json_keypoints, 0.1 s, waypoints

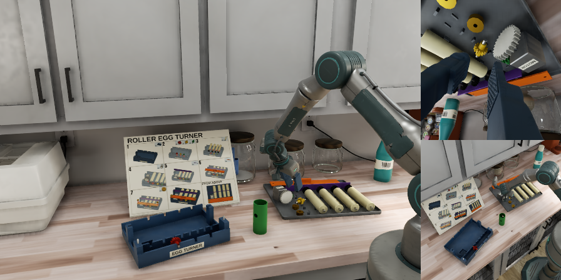R 644 -124 105, 15 -53 -84, 99 12 10, 30. Base. Camera -284 816 648, 83 -50 -26, -52 -85 -2
{"arm": {"points": [626.2, -61.2, 206.0, 619.4, -127.4, 103.1, 668.5, -121.2, 107.9]}, "base": [0.0, 0.0, 0.000]}

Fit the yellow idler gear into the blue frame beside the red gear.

{"arm": {"points": [634.5, -115.1, 172.3, 623.4, -182.0, 70.2, 672.9, -179.0, 75.0]}, "base": [0.1, -0.1, 0.000]}
